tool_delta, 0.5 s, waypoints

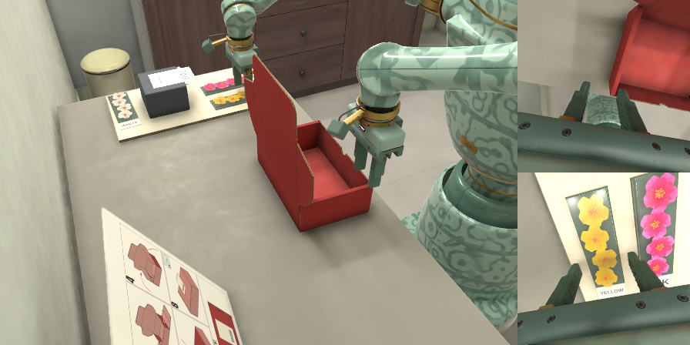R -63 662 1120, 0 100 -1, -40 1 92, 68. L 180 563 642, 0 100 0, -35 0 94, 40. Base. Camera 703, -2 66 76, 100 3 0

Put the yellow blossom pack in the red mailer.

R501500519500501501488 L500500500 B500500500
